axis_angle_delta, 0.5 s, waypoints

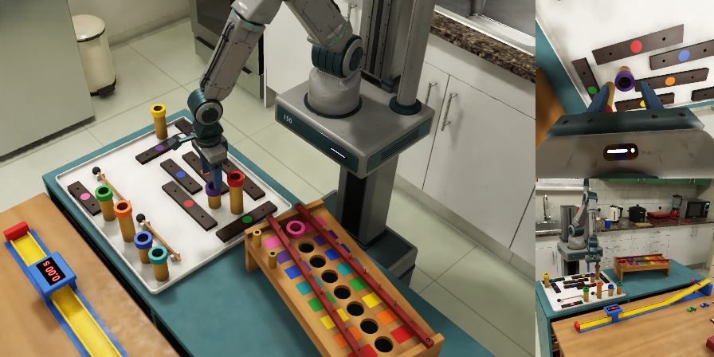R 482 -20 113, -1 0 -100, -18 -98 0, 57. Base. Camera 1129 944 1181, -48 -55 -68, -75 66 0

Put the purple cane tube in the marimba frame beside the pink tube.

position: -0.1 0.1 -4.2; rotation: -0.39 -0.85 0.35 0.1
base: 0.0 0.0 0.0
